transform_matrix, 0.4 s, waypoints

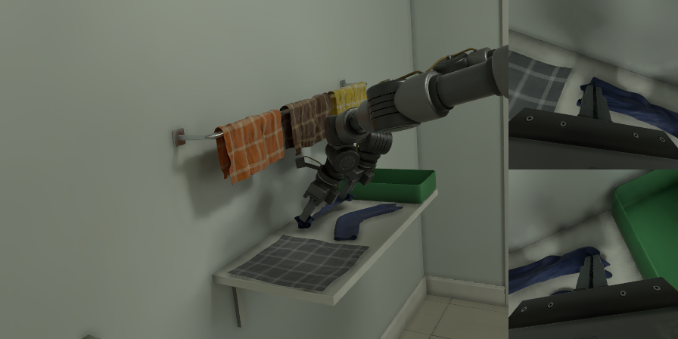R 730 -142 864, 57 -10 -82, -17 -99 0, 3. L 753 62 863, 57 7 -82, 11 -99 0, 3. Base. Camera 41 1253 1339, 57 -79 -23, -82 -56 -12
right matrix: 0.808 -0.167 0.565 0.730 -0.136 -0.986 -0.097 -0.142 0.573 0.001 -0.819 0.864; gripper: 0.003
left matrix: 0.812 0.113 0.572 0.753 0.090 -0.994 0.069 0.062 0.576 -0.005 -0.817 0.863; gripper: 0.003
base: 0.000 0.000 0.000

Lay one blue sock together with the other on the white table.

right matrix: 0.812 -0.168 0.559 0.681 -0.138 -0.986 -0.097 -0.136 0.567 0.002 -0.824 0.888; gripper: 0.000
left matrix: 0.813 0.114 0.571 0.703 0.090 -0.994 0.069 0.056 0.575 -0.005 -0.818 0.886; gripper: 0.006
